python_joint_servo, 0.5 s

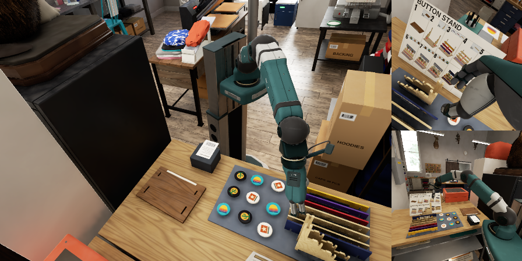R joints 38 49 58 45 33, 649 -416 1170, 14 31 -94, 42 -88 -23, 43, tips 15 17 124, 24 74 126, 6 76 125. Torso joints 782. Base. Camera 782 -832 1845, -62 39 -68, 63 77 -13
arm.servo_j([0.658, 0.857, 1.021, 0.784, 0.582])
arm.gripper.move(0.043)
arm.move_thumb(0.015, 0.017, 0.124)
arm.move_index(0.024, 0.074, 0.126)
arm.move_middle(0.006, 0.076, 0.125)
torso.move(0.782)
base.move(0.000, 0.000, 0.000)

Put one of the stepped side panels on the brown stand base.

arm.servo_j([0.639, 1.027, 0.820, 0.764, 0.680])
arm.gripper.move(0.012)
arm.move_thumb(0.015, 0.033, 0.124)
arm.move_index(0.024, 0.059, 0.126)
arm.move_middle(0.006, 0.061, 0.125)
